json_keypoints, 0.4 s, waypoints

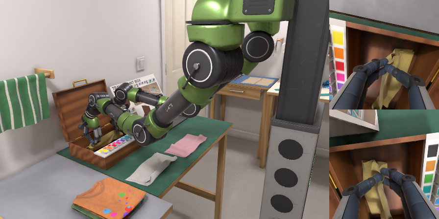R 736 -81 68, -3 0 -100, -100 4 3, 0, tips 0 -12 143, 12 0 145, -12 -1 145. L 736 95 67, -4 0 -100, 99 10 -4, 0, tips 0 10 142, 12 1 145, -12 0 146. Base. Camera -171 838 640, 52 -78 -34, -84 -55 -2
{"right": {"points": [740.1, -80.6, 187.6, 746.0, -81.3, 67.4, 726.1, -80.4, 68.0], "thumb": [0.0, -12.2, 143.1], "index": [11.5, 0.2, 145.2], "middle": [-11.5, -0.7, 144.8]}, "left": {"points": [741.0, 95.4, 187.3, 745.9, 95.8, 67.0, 726.0, 93.8, 67.8], "thumb": [0.0, 9.5, 141.7], "index": [11.5, 0.6, 145.0], "middle": [-11.5, 0.1, 145.7]}, "base": [0.0, 0.0, 0.000]}

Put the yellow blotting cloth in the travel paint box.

{"right": {"points": [730.2, -80.6, 154.1, 720.9, -81.1, 34.0, 701.2, -80.2, 37.2], "thumb": [0.0, 11.2, 130.3], "index": [11.5, -19.0, 133.6], "middle": [-11.5, -19.3, 133.9]}, "left": {"points": [730.5, 95.5, 154.2, 720.5, 96.0, 34.2, 700.9, 94.1, 37.5], "thumb": [0.0, -10.8, 130.3], "index": [11.5, 18.9, 133.4], "middle": [-11.5, 19.4, 133.3]}, "base": [0.0, -0.2, 0.000]}
